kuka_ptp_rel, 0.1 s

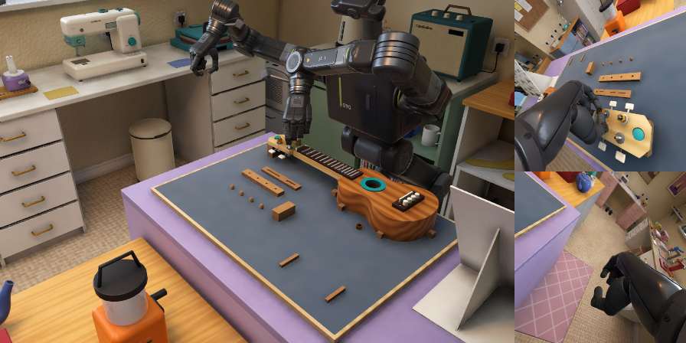R joints 121 81 -72 114 -92 92 -148, 424 -386 179, 0 0 -100, 100 0 0, 10, tips 18 29 107, 18 65 107, 6 44 74, -10 40 66, -22 39 59. L joints 137 10 -106 112 93 -98 134, 427 30 88, 4 2 -100, -76 -64 -4, 3, tips 18 -34 106, 18 -58 108, 7 -45 63, -10 -43 56, -22 -41 51. Torso joints 166. Base. Camera 1245 870 686, -55 -66 -51, -77 64 -1

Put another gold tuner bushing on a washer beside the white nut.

R: GRIP(10.5)
L: PTP_REL {A1 -0.18, A2 -0.08, A3 -0.12, A4 0.10, A5 -0.16, A6 0.09, A7 0.23}
L: GRIP(0.0)
